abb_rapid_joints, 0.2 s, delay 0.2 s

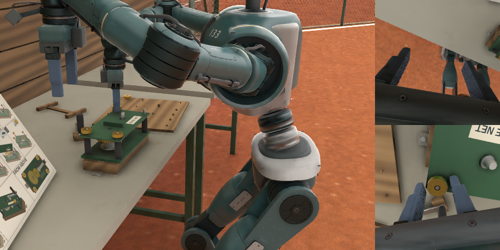R joints 102 41 -106 110 -85 80 -124, 423 -153 119, 0 -1 -100, -21 98 -1, 38. L joints 119 62 -93 100 -72 110 -139, 416 322 317, 0 0 -100, 0 -100 0, 80. Torso joints 343. Base. Camera 120 1163 559, 6 -93 -35, -100 -7 2
T_ROB_R: MoveAbsJ [101.7,40.7,-106.1,110.2,-84.5,79.6,-124.5], vmax, fine, tool0;
T_ROB_R: g_MoveTo 38.2;
T_ROB_L: MoveAbsJ [119.0,61.7,-92.6,100.0,-71.6,110.1,-138.6], vmax, fine, tool0;
T_ROB_L: g_MoveTo 80.0;
Set_torso [342.6];
Set_base [0.0,0.0,0.0];

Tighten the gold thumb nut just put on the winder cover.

T_ROB_R: MoveAbsJ [101.2,41.0,-105.5,110.3,-84.7,79.9,-161.7], vmax, fine, tool0;
T_ROB_R: g_MoveTo 19.2;
Set_base [-0.1,-0.1,0.0];
